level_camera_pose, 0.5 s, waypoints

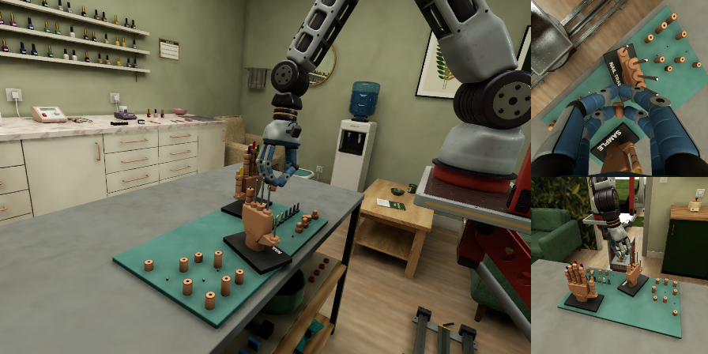R 46 218 682, -5 98 -22, -94 -12 -31, 0, tips 18 -7 146, 18 6 146, -18 13 146, -18 -14 147. Camera 412, 3 30 95, 100 -9 0
R512554420495598478406488469000t500500500i500500500m500500500r500500500

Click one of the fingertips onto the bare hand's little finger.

R505548418502598480419489442000t500502499i500496499m500495498r500507498
